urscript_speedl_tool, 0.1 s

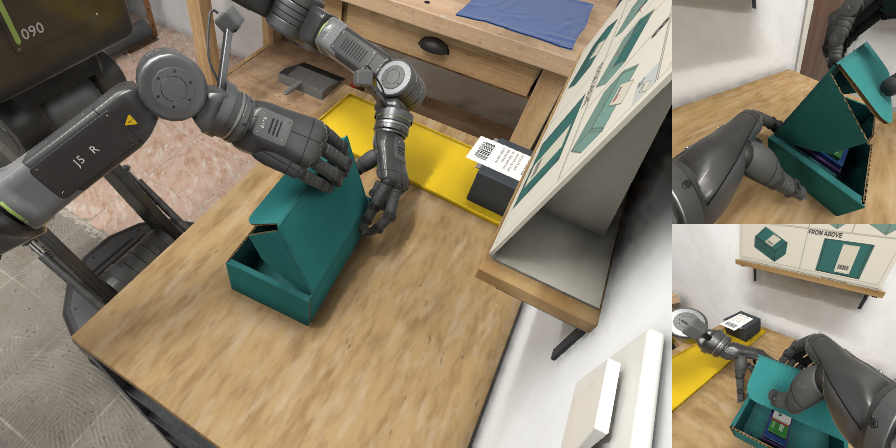R 4 425 467, 33 85 40, 90 -16 -40, 44, tips 16 18 124, 21 76 126, 4 77 125, -13 77 122, -27 79 109. L 64 561 500, -58 74 -33, -46 3 88, 95, tips 15 9 124, 23 -100 126, 7 -102 126, -10 -40 66, -21 -39 59. Base. Camera 611, 5 77 63, 100 -7 0

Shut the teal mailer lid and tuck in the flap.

speedl(in_tool([0.000, 0.000, 0.000, 0.00, 0.00, 0.00]), a=5) # right
rq_move(123) # right
set_thumb([0.000, 0.000, 0.000]) # right
set_index([0.000, 0.000, 0.000]) # right
set_middle([0.000, 0.000, 0.000]) # right
set_ring([0.000, 0.000, 0.000]) # right
set_little([0.000, 0.000, 0.000]) # right
speedl(in_tool([0.000, 0.000, 0.000, 0.00, 0.00, 0.00]), a=5) # left
rq_move(2) # left
set_thumb([0.000, 0.000, 0.000]) # left
set_index([0.000, 0.000, 0.000]) # left
set_middle([0.000, 0.000, 0.000]) # left
set_ring([0.000, 0.000, 0.000]) # left
set_little([0.000, 0.000, 0.000]) # left
set_base([0.000, 0.000, 0.00])
